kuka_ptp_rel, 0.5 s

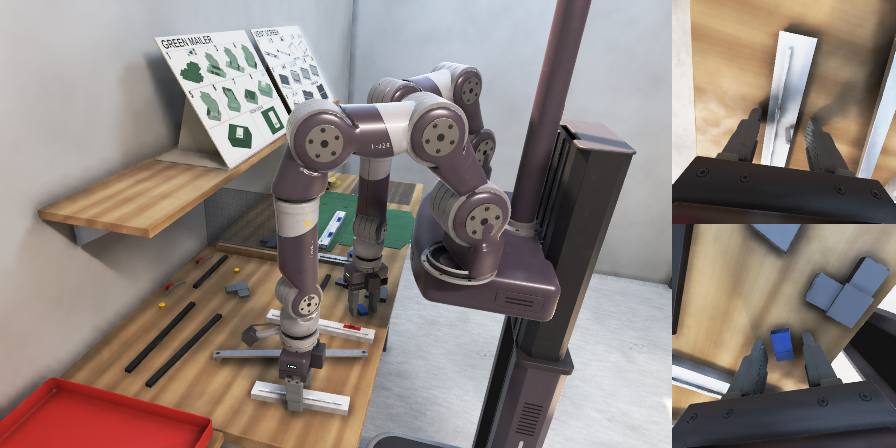R joints -46 27 59 94 -31 0 -50, 250 7 14, 0 1 -100, -80 -60 -1, 43. L joints 25 34 47 101 23 -1 136, 314 307 18, -1 0 -100, 7 -100 0, 54. Torso joints 828. Base. Camera 117 904 681, 21 -87 -44, -97 -25 4

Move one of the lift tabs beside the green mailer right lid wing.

R: PTP_REL {A1 -0.12, A2 -1.60, A3 2.68, A4 -1.77, A5 0.14, A6 0.44, A7 0.23}
R: GRIP(0.0)
L: PTP_REL {A1 -0.14, A2 0.68, A3 -1.08, A4 0.56, A5 0.16, A6 -0.15, A7 -0.02}
L: GRIP(0.0)
